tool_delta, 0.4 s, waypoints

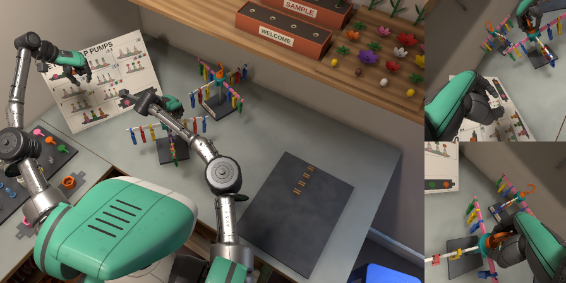R -166 976 795, 0 100 0, 45 0 89, 20, tips 14 31 123, 21 67 125, 3 64 125, -13 60 122, -27 61 109. L -464 890 895, 1 100 0, -91 1 -42, 9, tips 15 -30 124, 15 -65 126, 7 -43 74, -10 -41 66, -22 -39 60. Base. Camera 1181, 0 82 58, 100 0 0

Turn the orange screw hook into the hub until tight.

R500500499500500460505t499497500i501503500m500503500r500504500l500503500 L500500500500500500500t500500500i500501500m500500500r500500499l500500500 B500500500
